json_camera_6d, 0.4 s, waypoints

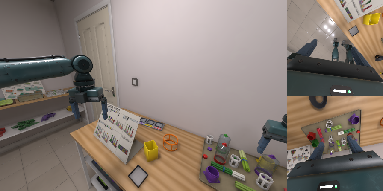R 469 210 333, 7 91 40, -79 -19 58, 74. L -222 87 406, 0 95 32, 100 1 -3, 110. Base. Head 2 19. Camera 597, 0 -95 -32
{"right": {"position": [0.469, 0.210, 0.333], "rotation": [-0.610, 0.356, -0.708, -0.789, -0.192, 0.583], "gripper": 0.074}, "left": {"position": [-0.222, 0.087, 0.406], "rotation": [0.032, -0.319, 0.947, 0.999, 0.010, -0.030], "gripper": 0.110}, "base": [0.000, 0.000, 0.000], "head": [0.032, 0.325]}

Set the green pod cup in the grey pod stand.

{"right": {"position": [0.570, 0.264, 0.344], "rotation": [-0.736, 0.351, -0.579, -0.667, -0.231, 0.708], "gripper": 0.074}, "left": {"position": [-0.222, 0.087, 0.406], "rotation": [0.032, -0.319, 0.947, 0.999, 0.010, -0.030], "gripper": 0.110}, "base": [0.000, 0.000, 0.000], "head": [0.032, 0.325]}
